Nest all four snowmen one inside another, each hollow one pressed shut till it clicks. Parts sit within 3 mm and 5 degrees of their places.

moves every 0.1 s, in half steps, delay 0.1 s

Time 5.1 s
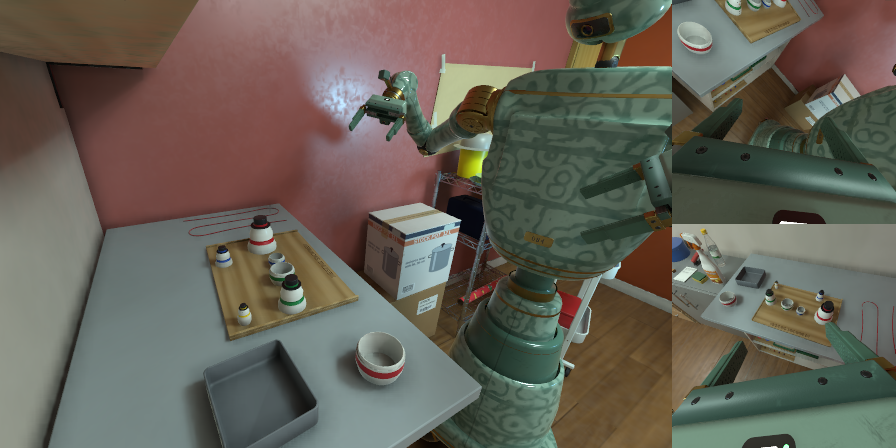C524 R523528472452560436415486551110e588544545 L602543365448565555547468582110e694537317

hold
B502500499
B507500496
B514501491
B521501487
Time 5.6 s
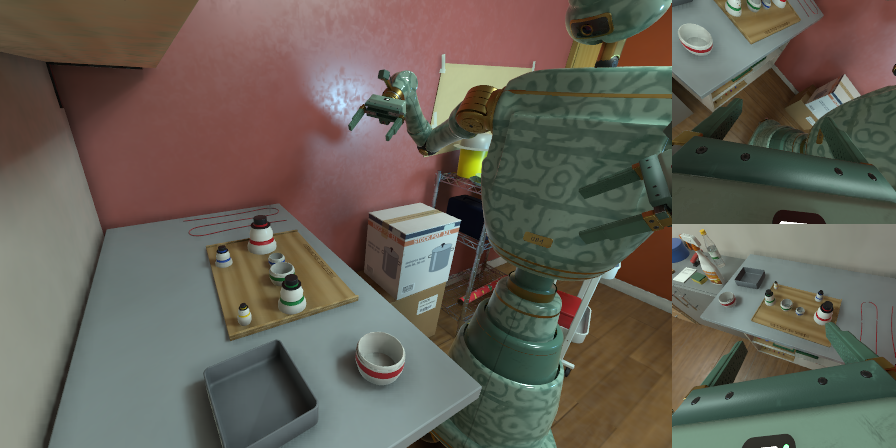C524 R522528472451559436416486552110e587544544 L600543364448565556548468582110e693537316

B526500485
B528500483
R500500502 B530501481
B529501482
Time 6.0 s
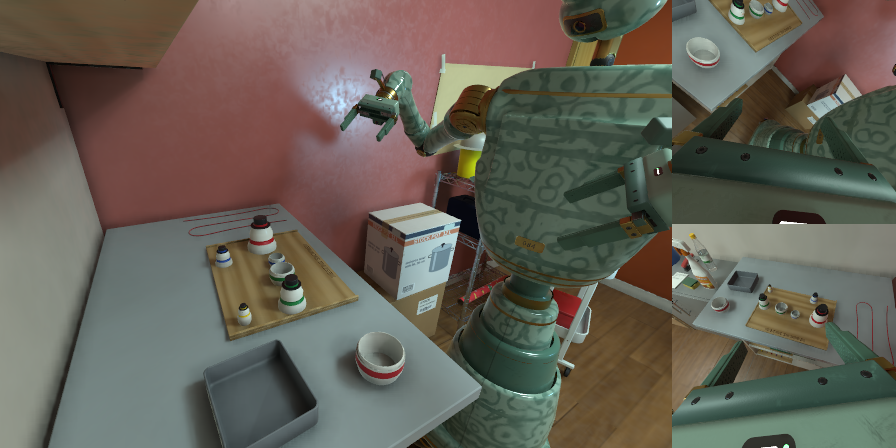C524 R515528469448560439418486556110e585544540 L588543359451565558552468579110e680537307

B526501484
B522501487
B516500491
B509500495
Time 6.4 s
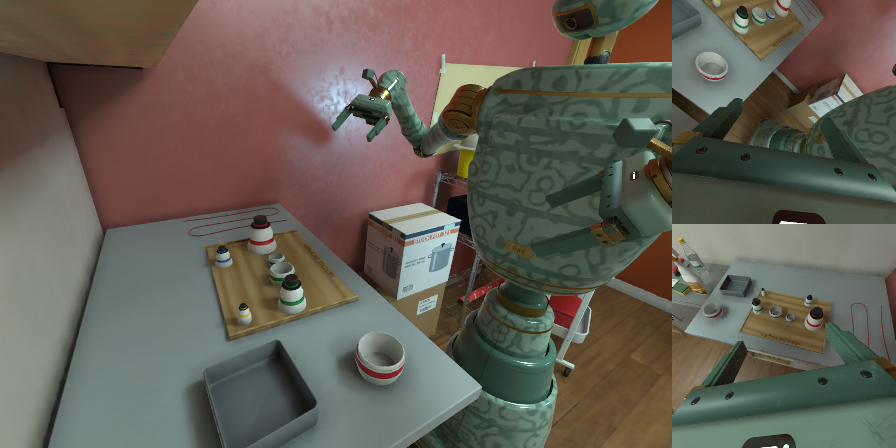C524 R509528467445560441421486560110e582544534 L577543353454565560555467577110e666537297

hold
hold
hold
hold
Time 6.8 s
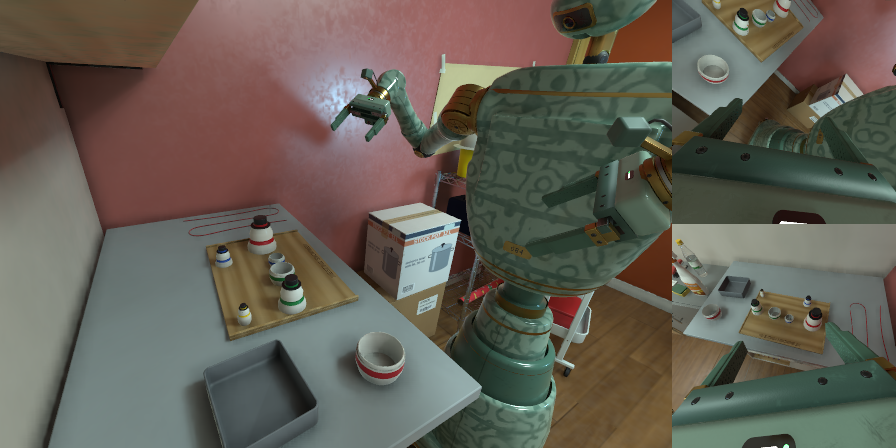C524 R509528468445560441421486560110e581544533 L576543353454565561556468577110e663537296

hold
hold
hold
hold
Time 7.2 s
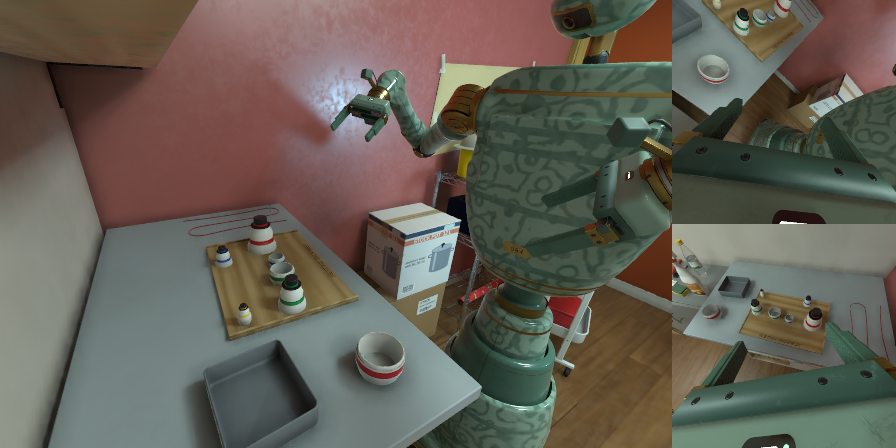C524 R509528467445560441421486560110e581544533 L576543353454565561555468577110e663537296

R499498494496496501500
R496494485491492503500
R494490475485486506500e491514493
R490484464478482509500e489518490
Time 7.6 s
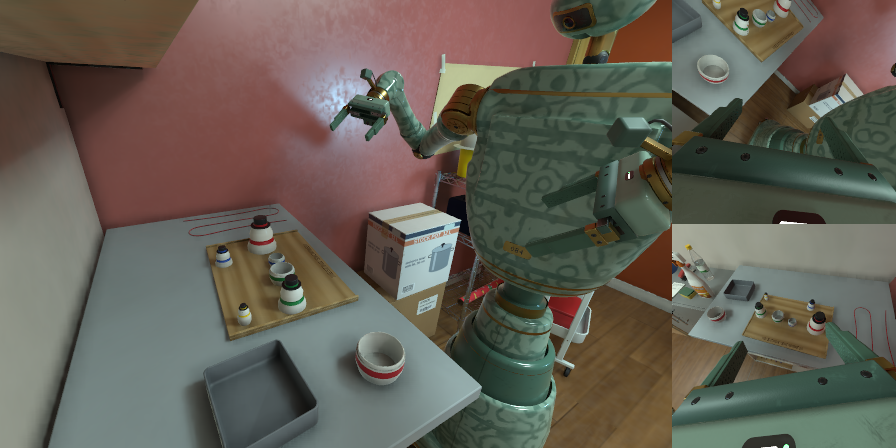C524 R508527465447556437419488557110e580545533 L576543353454565561555468577110e663537296

R489476458470478511500e484528483
R486466451461476514500e479536476
R482456449454476519500e476540472
R476444450448476520500e471542469
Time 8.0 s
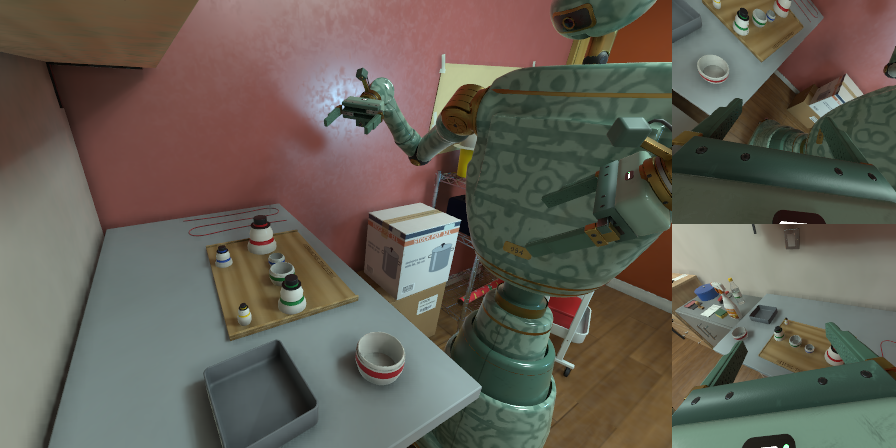C524 R505521455455534417411493545110e577550530 L576543353454565561555468577110e663537296

R469436455438480520500e466544460
R457428463432486520500e463546456
R444426473426494517500e456546448
R430432483425502510500e452544444
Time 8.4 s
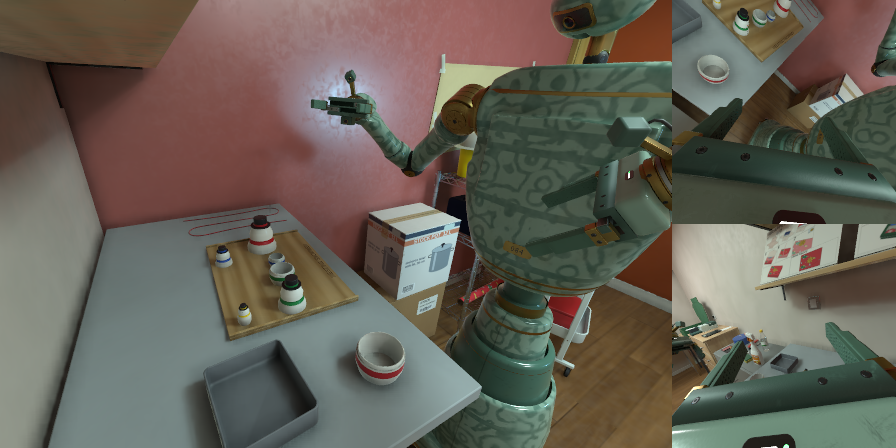C524 R497507446466486407406498535110e569559522 L576543353454565561555468577110e663537296

R410446490425510500500e449540439
R392466489429518487500e446534435
R378494480437522476500e443528428
R370526463451524464500e441522428
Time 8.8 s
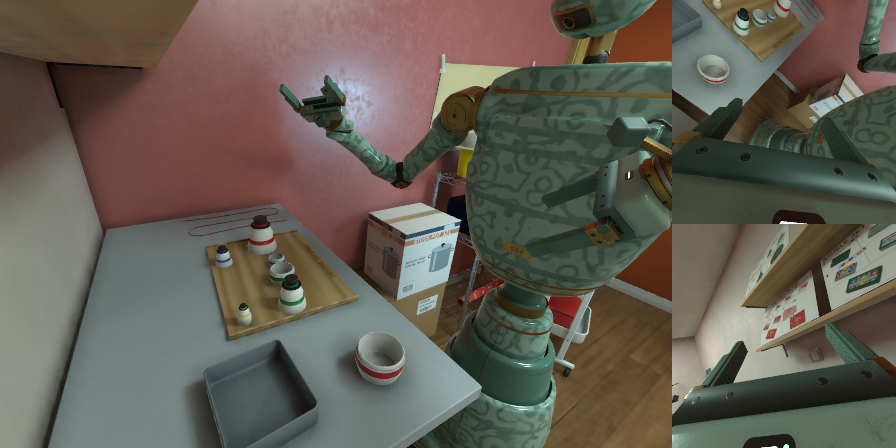C524 R477497443457443430410521538110e557567509 L576543353454565561555468577110e663537296

R364556436467524452500e437512425
R375584409484520445500e439502427
R393606382502516439500e439494427
R419624360520510436500e440486430
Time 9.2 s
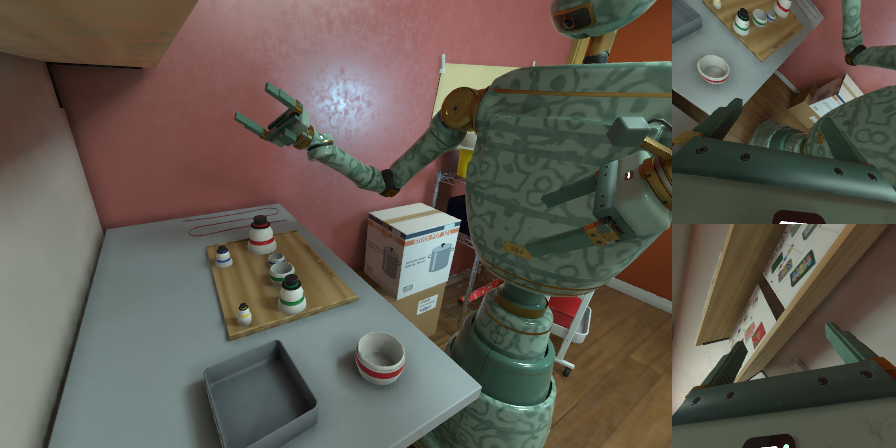C524 R449511427428451450431558543110e544570493 L576543353454565561555468577110e663537296

R447634348536502439500e441476436
R478638349550494443500e445468441
R507636357559488449500e446464443
R530626375563482457500e452460448
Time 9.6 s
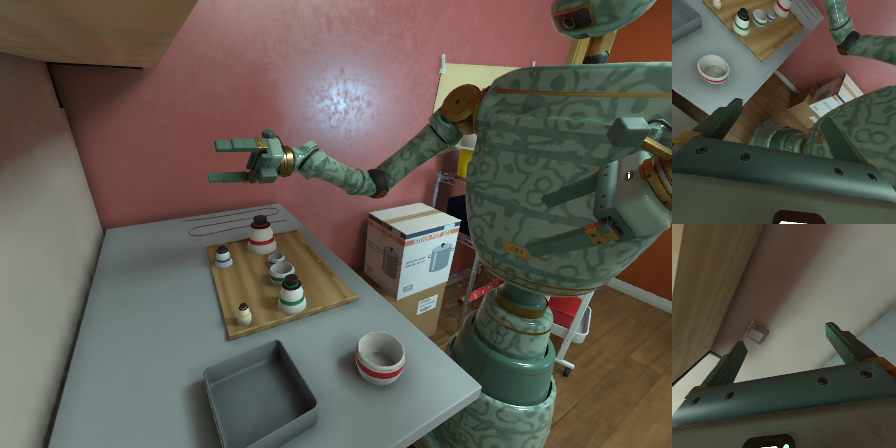C524 R439539395417500444458566562110e532566477 L576543353454565561555468577110e663537296

R543620397569476462500e455456452
R549606423570474469500e458454457
R551588449567474476500e464456462
R550574467562474480500e469458465
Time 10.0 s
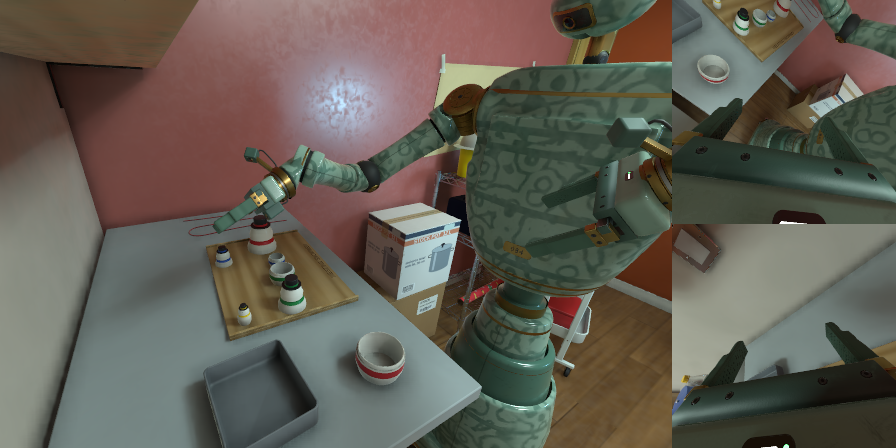C524 R448564375432547444460540582110e523558466 L576543353454565561555468577110e663537296

R543560485555476484500e474460470
R535546497549478487500e480464474
R528534504540482490500e485470479
R521524505532484491500e488476484
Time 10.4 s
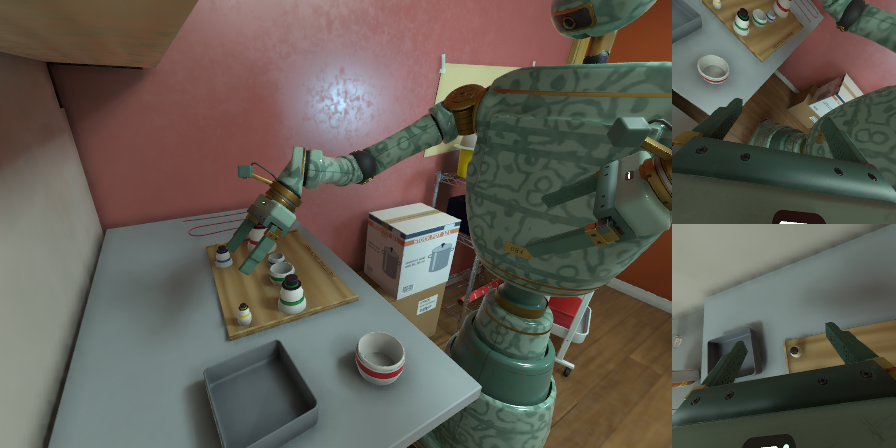C524 R456576372446573458448510585110e517550460 L576543353454565561555468577110e663537296

R513514506521488493500e492484489
R509508506513494496500e495490493
R506504503506498499500
hold
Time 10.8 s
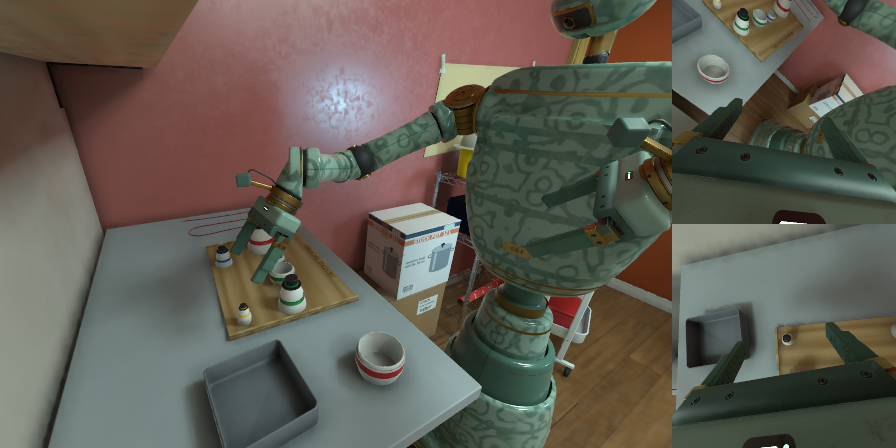C524 R459579373452580465442500582110e515546457 L576543353454565561555468577110e663537296

hold
R500498500
hold
hold
R500496500
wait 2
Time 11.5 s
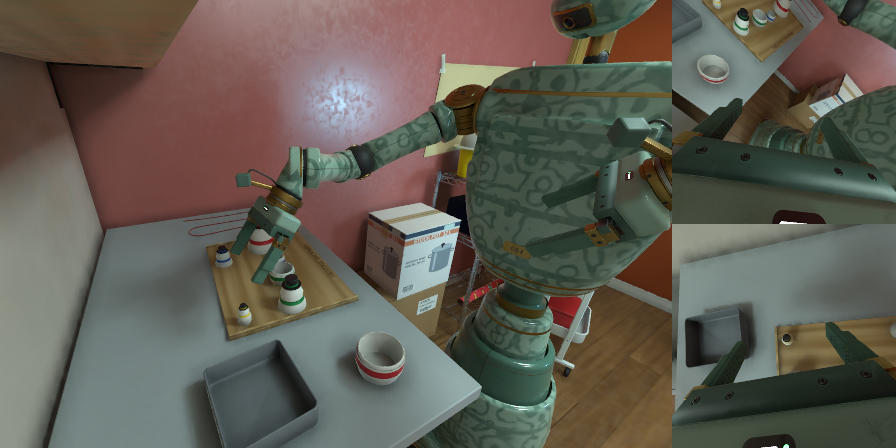C524 R459579373452580466442500582110e515545457 L576543353454565561555468577110e663537296

R502520502500500500460 L494496501501498504500
R502540502500500500460 L484492501503496509500
R502546502500500500460 L477490502504494513500
R502538502500500500464 L475488502506492515500
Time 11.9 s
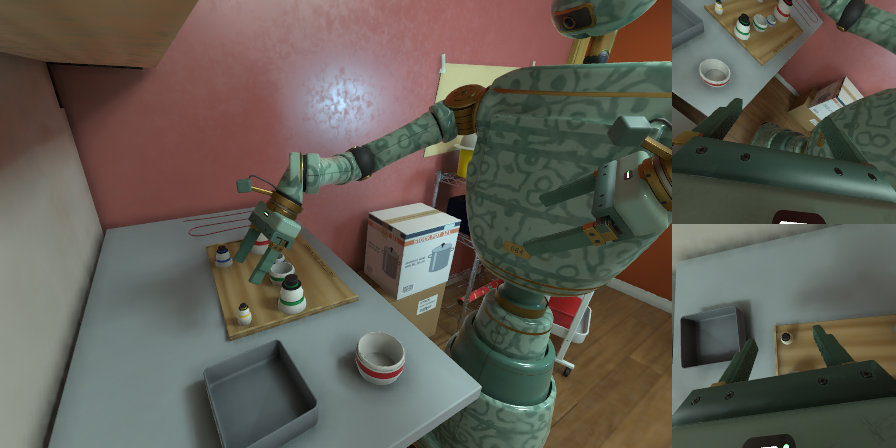C524 R459583373452580466442500582070e516547457 L574543353451563561555468577110e663538296

R502522500 L480490501504492515500
R502506500 L486492502502496511500
L492494501
hold
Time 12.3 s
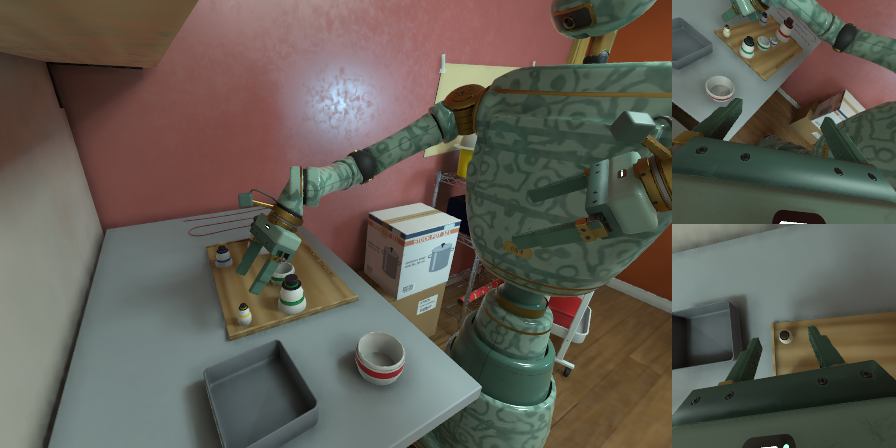C524 R459588373452581466442500581050e517549457 L570541353443556560555472579110e663540297

hold
hold
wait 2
R495514493
R488528486
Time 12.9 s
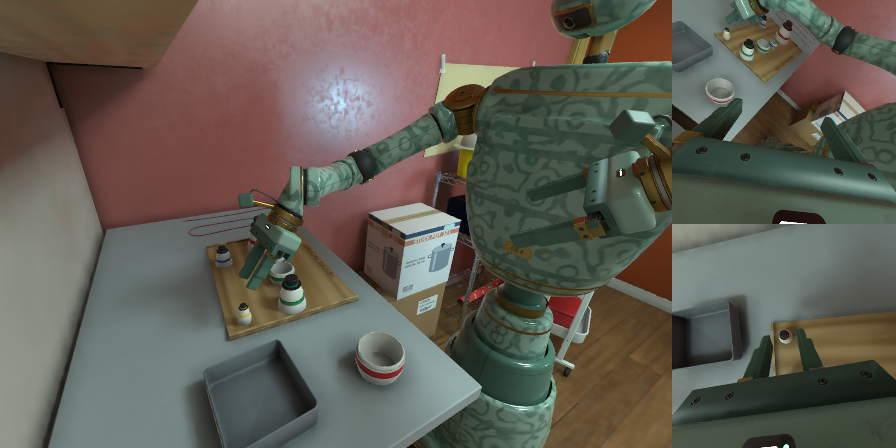C524 R459589373452580466442500582034e517549457 L569540353443556560555472579110e662541297

R488530484
R492526489
R495522493500498500500
R497522495
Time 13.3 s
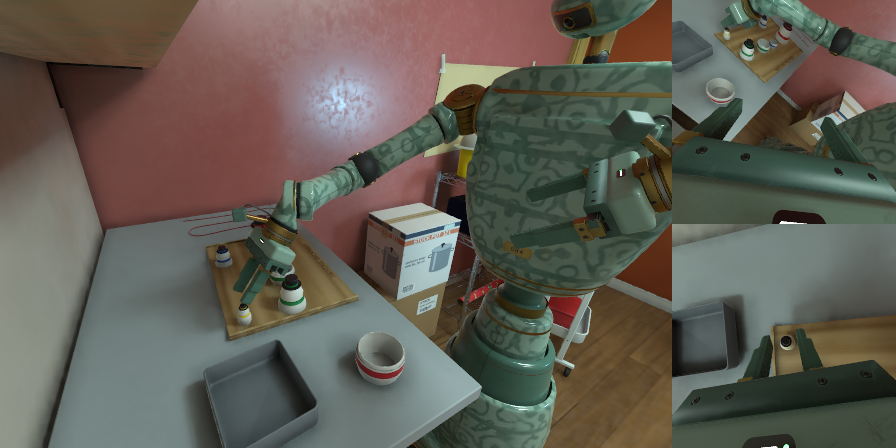C524 R456595370452581466442500581034e518550453 L569540353443556560555472579110e662541297

R496520497500500500500
R496518497
hold
R500502500
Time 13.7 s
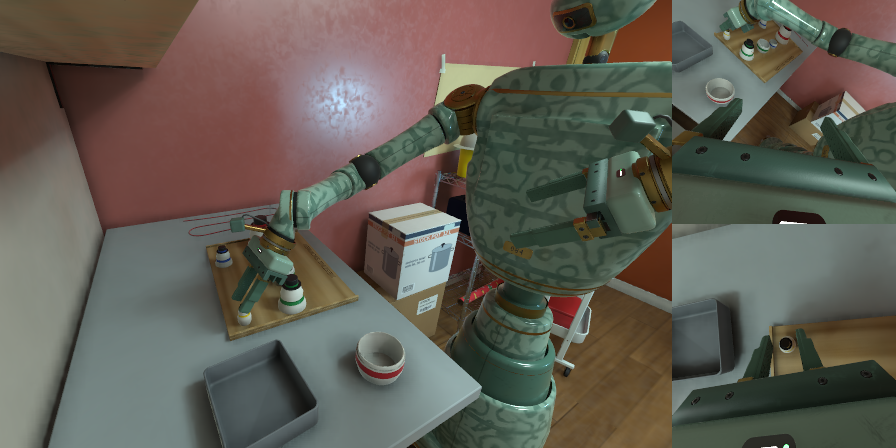C524 R455600369452581466442500581034e519550450 L569540353443556560555472579110e662541297

hold
R502500502500500500475
hold
R500498500
R500498500
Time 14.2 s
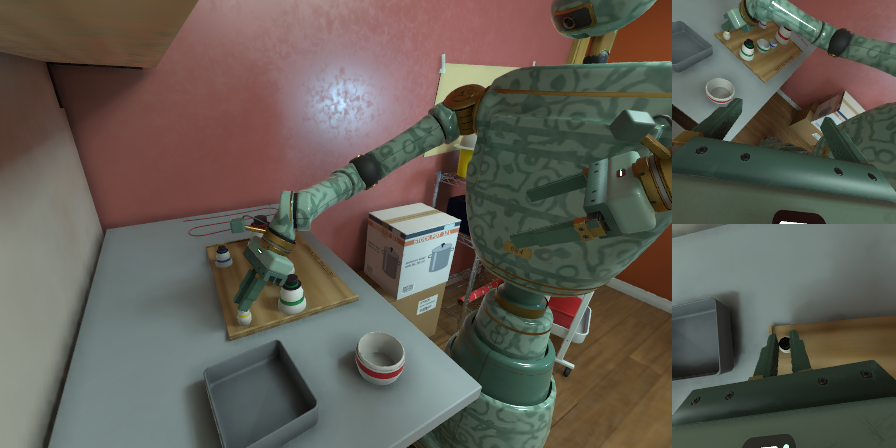C524 R455600370452581466442500581011e519551450 L569540353443556560555472579110e662541297

hold
R500498500500500500497
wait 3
R502476502
R503452509
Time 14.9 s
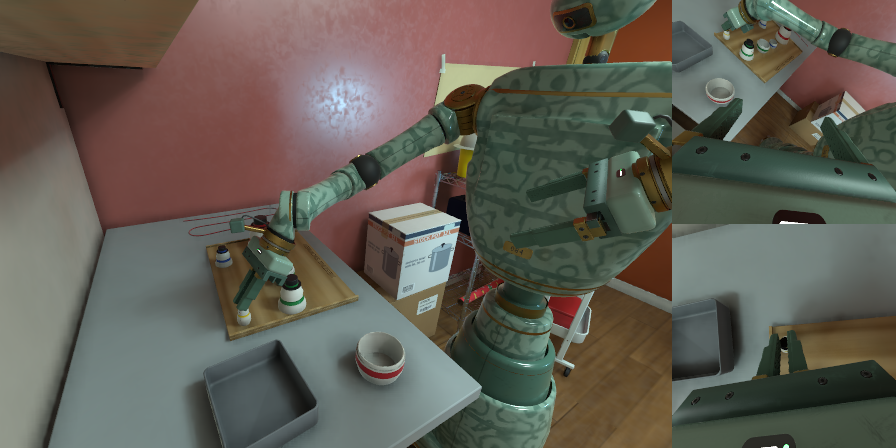C524 R455599369452581466442500581011e519550450 L569540353443556560555472579110e662541297

R505444531500506500500
R513446559500510500500
R519456584500514500500
R520466600500516500500 L502500502500498500500
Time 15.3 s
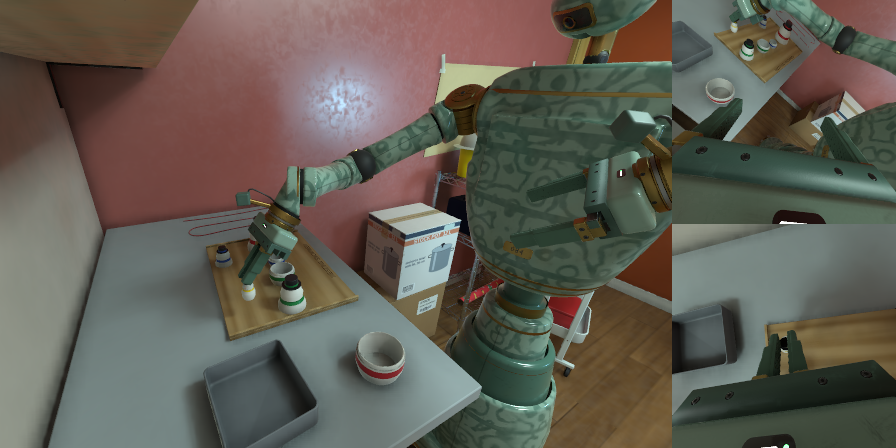C524 R457588378450580468446500584011e517549458 L569540353443556560555472579110e662541297

R521480609500518500500
R523492613500518498500
R524502613502520498500
R525506611502520498500
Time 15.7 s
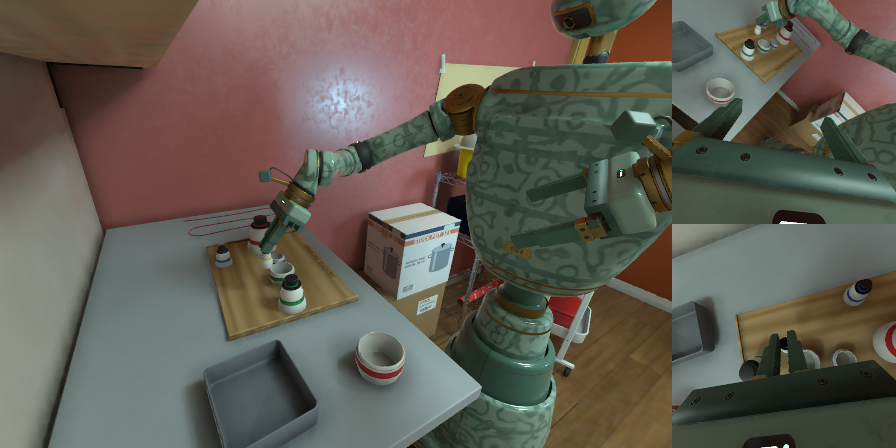C524 R462584401446580474457501590011e518547480 L569541353442556560554471579110e663541297

R523510609500518500500
R522512601500514500500
R518512578502510498500
R512510555500508498500
